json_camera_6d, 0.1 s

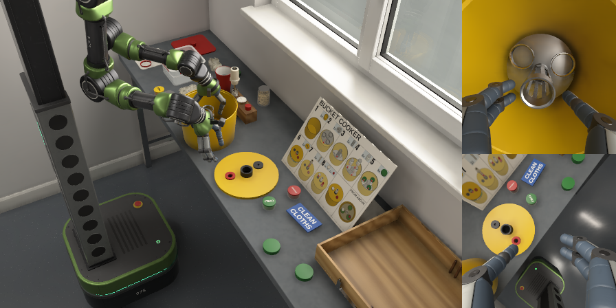R -49 -14 1648, 35 76 55, -34 65 -68, 66, tips 0 -42 146, 12 41 147, -12 41 147. L -90 -171 1979, -4 73 68, 100 -1 7, 74, tips 0 46 145, 12 -45 146, -12 -44 147. Base. Camera 2152, -1 -73 -68
{"right": {"position": [-0.049, -0.014, 1.648], "rotation": [0.872, -0.052, -0.487, -0.342, 0.647, -0.681], "gripper": 0.066, "thumb": [0.000, -0.042, 0.146], "index": [0.012, 0.041, 0.147], "middle": [-0.012, 0.041, 0.147]}, "left": {"position": [-0.090, -0.171, 1.979], "rotation": [-0.060, -0.679, 0.731, 0.997, -0.014, 0.069], "gripper": 0.074, "thumb": [0.000, 0.046, 0.145], "index": [0.012, -0.045, 0.146], "middle": [-0.012, -0.044, 0.147]}, "base": [0.000, 0.000, 0.000]}

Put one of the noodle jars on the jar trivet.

{"right": {"position": [-0.049, -0.014, 1.648], "rotation": [0.871, -0.053, -0.488, -0.342, 0.647, -0.681], "gripper": 0.066, "thumb": [0.000, -0.042, 0.146], "index": [0.012, 0.041, 0.147], "middle": [-0.012, 0.041, 0.147]}, "left": {"position": [-0.094, -0.193, 1.963], "rotation": [-0.069, -0.678, 0.732, 0.998, -0.038, 0.059], "gripper": 0.074, "thumb": [0.000, 0.046, 0.145], "index": [0.012, -0.045, 0.146], "middle": [-0.012, -0.045, 0.147]}, "base": [0.000, 0.000, 0.000]}
